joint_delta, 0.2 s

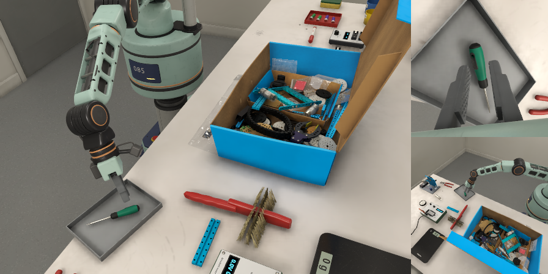R joints -21 74 0 40 26 47 51, 791 366 39, 22 43 -88, 66 60 45, 23. Torso joints 69. Camera 1217 836 760, -66 -36 -66, -43 90 -6

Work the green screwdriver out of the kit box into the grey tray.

R507435495572511498484517
